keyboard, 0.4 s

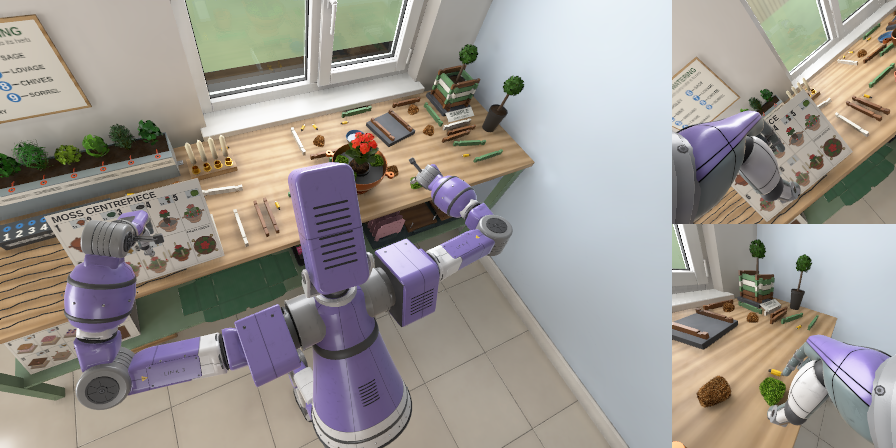R 433 1052 905, -22 91 35, 80 -3 60, 33, tips 15 14 124, 15 80 125, 7 43 74, -10 40 66. L -403 813 436, 0 100 0, 29 0 -96, 33, tips 15 -14 124, 15 -80 125, 7 -44 74, -10 -40 66. Base. Camera 1947, 8 84 53, 100 -9 0

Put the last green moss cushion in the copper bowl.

R> d28 f16 s15 i1 e14 j2
